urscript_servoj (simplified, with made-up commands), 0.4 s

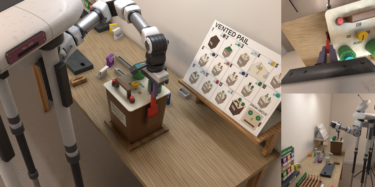R joints 6 105 83 121 73 89 -103, 387 -376 297, 0 0 -100, 42 91 0, 11. Torso joints 682. Base. Camera -476 -797 1117, 66 37 -65, 50 -87 1
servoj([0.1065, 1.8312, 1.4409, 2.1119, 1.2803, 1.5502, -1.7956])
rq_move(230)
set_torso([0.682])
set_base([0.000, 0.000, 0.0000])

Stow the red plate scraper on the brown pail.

servoj([0.1125, 1.8025, 1.5008, 2.1280, 1.3363, 1.5115, -1.8048])
rq_move(255)
set_base([0.000, 0.000, 0.0001])
